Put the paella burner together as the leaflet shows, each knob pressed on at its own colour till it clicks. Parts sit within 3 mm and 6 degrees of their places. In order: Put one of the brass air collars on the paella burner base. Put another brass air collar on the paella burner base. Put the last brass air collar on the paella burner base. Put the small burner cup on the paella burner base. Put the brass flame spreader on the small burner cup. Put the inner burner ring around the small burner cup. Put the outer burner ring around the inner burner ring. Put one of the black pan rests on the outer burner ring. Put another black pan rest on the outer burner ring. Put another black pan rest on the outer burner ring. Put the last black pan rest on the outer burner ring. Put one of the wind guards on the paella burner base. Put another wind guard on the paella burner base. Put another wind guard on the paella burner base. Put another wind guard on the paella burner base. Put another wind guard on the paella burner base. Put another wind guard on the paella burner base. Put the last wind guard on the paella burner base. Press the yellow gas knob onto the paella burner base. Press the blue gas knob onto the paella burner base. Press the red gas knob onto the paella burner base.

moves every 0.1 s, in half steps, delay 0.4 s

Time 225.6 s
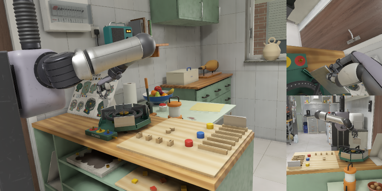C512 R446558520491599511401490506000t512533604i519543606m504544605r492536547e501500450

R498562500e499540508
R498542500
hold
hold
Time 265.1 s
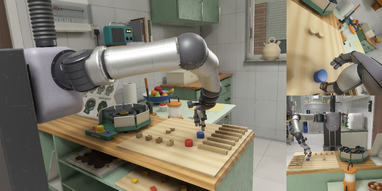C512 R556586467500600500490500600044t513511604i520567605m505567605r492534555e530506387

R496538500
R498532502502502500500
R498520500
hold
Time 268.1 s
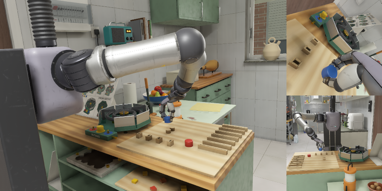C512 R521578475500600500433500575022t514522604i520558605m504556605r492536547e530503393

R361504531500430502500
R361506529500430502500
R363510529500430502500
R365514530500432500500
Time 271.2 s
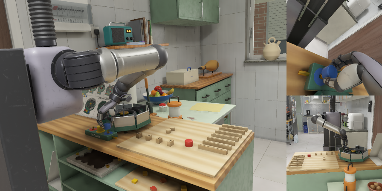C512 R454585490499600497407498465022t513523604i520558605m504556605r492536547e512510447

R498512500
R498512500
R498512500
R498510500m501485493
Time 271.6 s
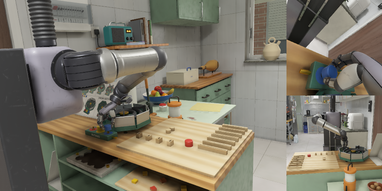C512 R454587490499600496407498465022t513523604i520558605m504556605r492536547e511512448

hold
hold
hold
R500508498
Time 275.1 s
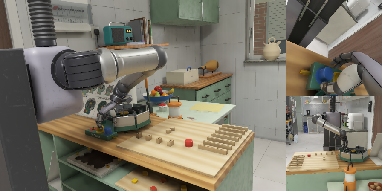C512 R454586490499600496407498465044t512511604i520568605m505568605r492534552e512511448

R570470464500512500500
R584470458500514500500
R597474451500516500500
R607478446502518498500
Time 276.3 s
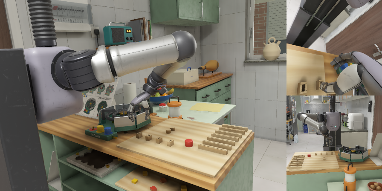C512 R495574471499600499401498489045t513510604i520568605m505567605r492534555e529503412

R624530439500522498500
R616540442500520498500
R595546451500518498500
R567548466e501528494
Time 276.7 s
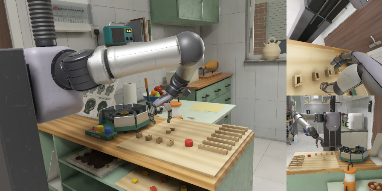C512 R518576460499600500400499503045t513510604i520568605m505567605r492534555e531505397

R538538479500508498500
R517522492
hold
hold
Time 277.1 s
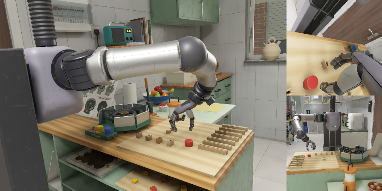C512 R537582451499600500401499514045t513510604i520568605m505567605r492534555e530508391

hold
hold
hold
hold
R496500502
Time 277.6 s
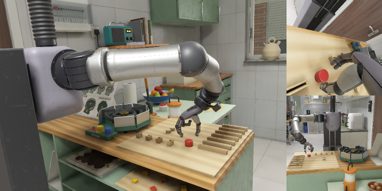C512 R540586449500600500401500517045t513510604i520568605m505567605r492534555e531511391

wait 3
R498506502
R498516502498498498500
R498528502
R498536500
R498534500500500500500
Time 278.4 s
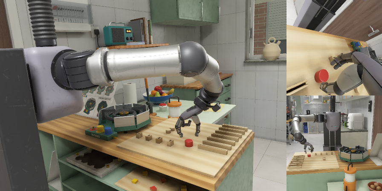C512 R540587449500600500401500517045t513510604i520568605m505567605r492534555e531511391

R498530500
R498518500
hold
hold
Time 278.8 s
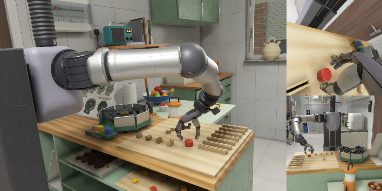C512 R540591450500600499401500516045t513510604i520568605m505567605r492534555e531513393

hold
Rt500505500i500496500m500496500
Rt500513500i500488500m500488500
Ri500488500
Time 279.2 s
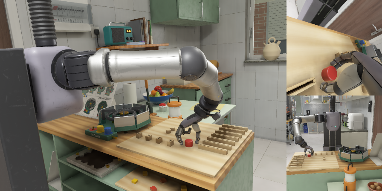C512 R540595449500600500401500516045t513510604i520568605m505567605r492534555e531514394

Rt500502500i500497500m500498500
Rt501511498i499496499m500496498r500500499
Rt503527491i498489497m500489495r500500498
Rt505539481i497481493m499481491r500500497
Rt504536482i498480493
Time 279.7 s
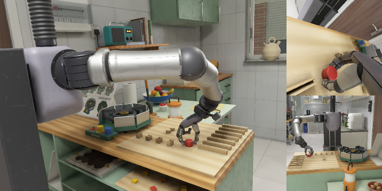C512 R540595449500600500401500516027t513519604i520559605m505559605r492534555e531514394

R498494502t504536482i498477492m500479491r500500498
R496478502r500500498
R489456505r500500498
R466432517t506535482i494480492m498480491r500500498
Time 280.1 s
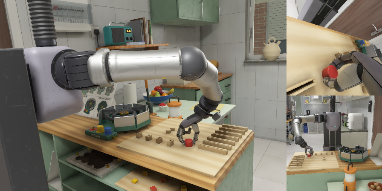C512 R540595449500600500401500516023t513523604i520559605m505558604r492534554e531514394

R441414531t507531486i494483494m497483493r500500498
R411414546t508527488i495485495m497485494r500500498
R392422558t508525490i497486496r500501498
R377438565t507524491m499486495
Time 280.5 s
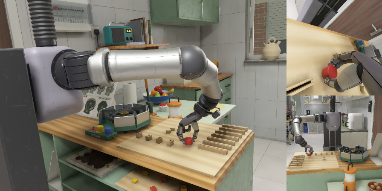C512 R540592450500600500401500516021t510524604i524557605m508558605r492534551e531513393

R371450570t505524491m499487495e501480534
R367464572t503524491m499488495r500501499e500480544
R365474572e498480562
R365482572e495478578
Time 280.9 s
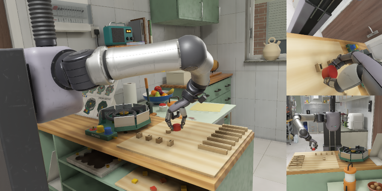C512 R528578456501600500401501516022t512523604i521558605m505557605r492534549e530507391

R365488574t502527489i497483494m501488495r500501499e492480588
R363494574t502528488m501487494e485484601
R362500576e478486606
R362502576t502529488e467488613
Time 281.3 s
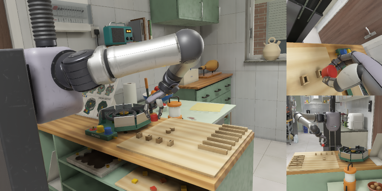C512 R506572468501600499401501516022t515523604i521558605m504556605r492535547e530503398

R363506574t502530487i497482494m500486494e457490617
R361510573e447496618
R362514576
R362520576
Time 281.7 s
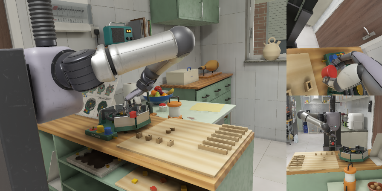C512 R483570480501600499401501516022t514523604i521558605m505556605r492536546e528499415

R365528574
R373538569
R388548562
R420554545
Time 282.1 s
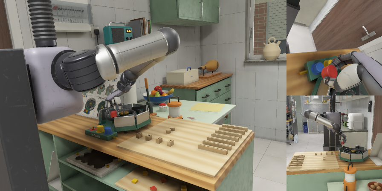C512 R460572492501600499401501516022t514523604i521558605m505557605r492536546e519498435

R451552528
R477538512502502500500t502529488i497483494
hold
hold
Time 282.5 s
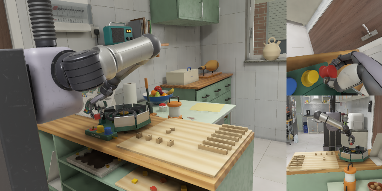C512 R439578504501600499401501516022t514523604i521558605m505557605r492536546e505501452

hold
hold
hold
hold
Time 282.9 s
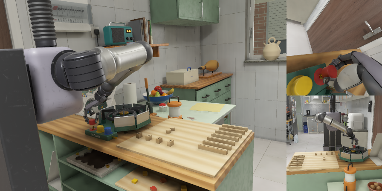C512 R433585507500600499401501516022t513523604i520558605m505557605r492536546e499506457

R500500500
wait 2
R502500500
R502502500502500502500
R504504500502500504500
R502506500
R500508500
R498510500
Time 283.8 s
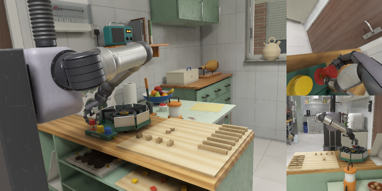C512 R433585507500600499401500517022t513523604i520558605m505557605r492536546e499506457

R498512500
R498512500
R500512500
R500512498
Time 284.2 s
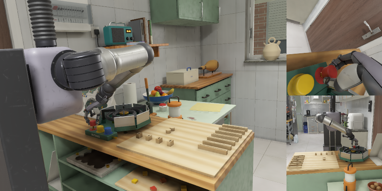C512 R434586507498600500401498517022t513523604i520558605m505557605r492536546e500508457

R500498500
R500492500
hold
hold
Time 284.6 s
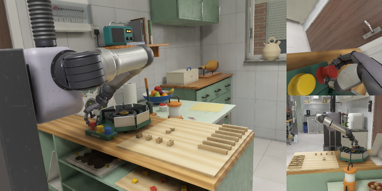C512 R433588508498600500401498517022t513523604i520558605m505557605r492536546e500509457

hold
hold
R500492498
R500486498
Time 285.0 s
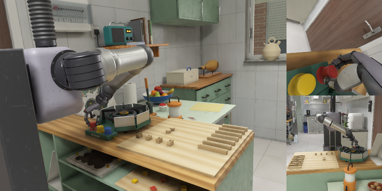C512 R433588508498600500401498517022t513523604i520558605m505557605r492536546e500509457

R500482498
R498484500
R498488500
hold
hold
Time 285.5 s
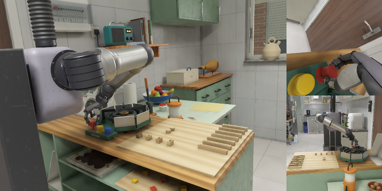C512 R433586508499600500401499517022t513523604i520558605m505557605r492536546e500508457

hold
hold
R498500500
R498502500498500500500
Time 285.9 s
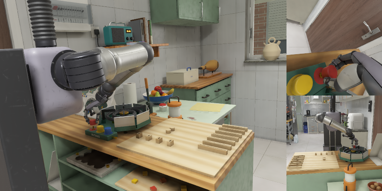C512 R433585507499600500401499517022t513523604i520558605m505557605r492536546e500507457

R498506500
R498510500
R498512498
R498512498
R498512498
R498512500
R498512500
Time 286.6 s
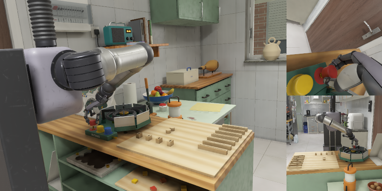C512 R433586508498600499401499517022t513523604i520558605m505557605r492536546e500508457

R500512500
R500512500
R498510498
hold
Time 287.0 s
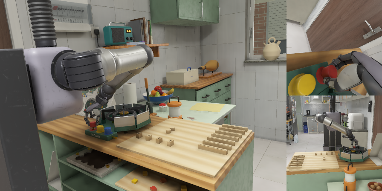C512 R433588507498600499401499517022t513523604i520558605m505557605r492536546e500509457

hold
hold
R500508498
R500512498
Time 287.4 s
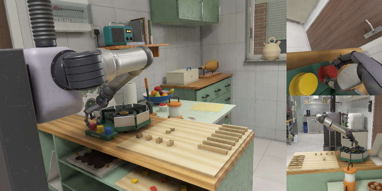C512 R433590508498600499401499517022t513523604i520558605m505557605r492536546e500510458

R500516500
R500518500t503530487i497482494
R500520500t503531487m499485494
R500520498t504531486
Rt504533485m500484493
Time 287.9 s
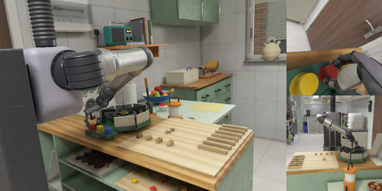C512 R433590507498600500401498517022t512523604i520558605m505557605r492536546e500511458

hold
R500512500
R500504498t505534484
R500498498
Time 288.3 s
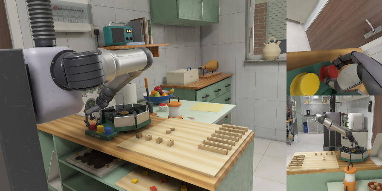C512 R433591507498600500401498517022t512523604i520558605m504556604r492536546e499511458

R500494498
R500494498
Rt504532485i498482494
hold
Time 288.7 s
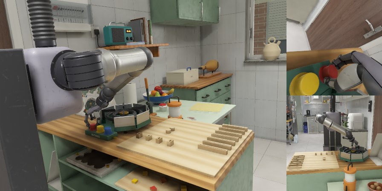C512 R433591508498600500401498517022t512523604i520558605m505557605r492536546e499511458

Rt504530487i498483495m499484493
hold
Rt503529488i497484495m499485494
R500496498500500500500t501515495i498492498m500492497
R500498500t501500500i500499500m501500500
Rt500498500i501501500m501502500
R500496500t500498500i500502500m501503500
R498494498t500497500i500503500m500503500
R498492498t500491500i499507500m500507500r500499502
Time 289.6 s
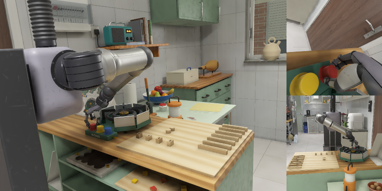C512 R433590507498600499401498517022t512523604i520558605m504557605r492536546e500511458

R498484498t500487500i499513499m500513499r500498505
R498470500t500490500i499509500m500509500r500498507
R500448500i500504500
R500424500i500499500r500500504
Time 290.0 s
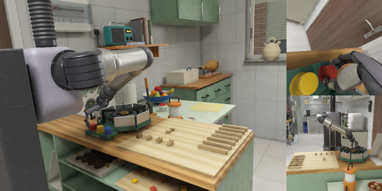C512 R433590508498600499401498517029t513520604i521561606m505560605r492536546e500511458

R500404498
R498394498r500500502
R498402498
R498420500
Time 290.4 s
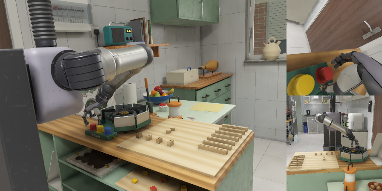C512 R433585508498600499401498517051t512508604i520572605m505571605r492534553e500507457

R498446500
hold
hold
hold
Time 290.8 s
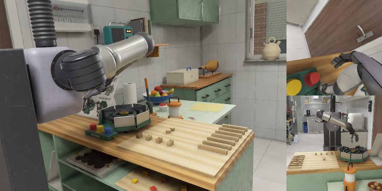C512 R433569507498600499401498517051t512508604i520570605m505571605r492534555e501497454

hold
hold
hold
hold
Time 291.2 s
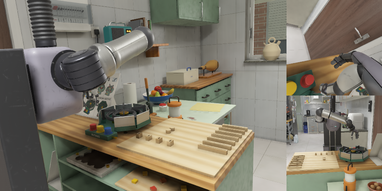C512 R433563507498600499401498517051t512508604i520570605m505571605r492534556e501494453

hold
hold
hold
hold
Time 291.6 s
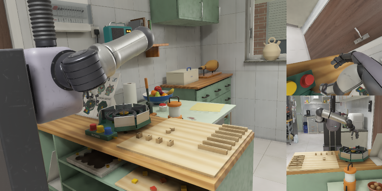C512 R433562507498600499401498517051t512508604i520570605m505571605r492534556e501494453

hold
hold
hold
hold
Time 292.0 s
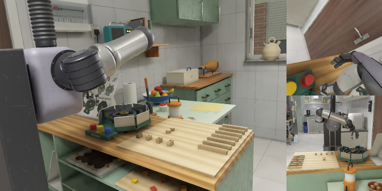C512 R433562507498600499401498517051t512508604i520570605m505571605r492534556e501494453

done
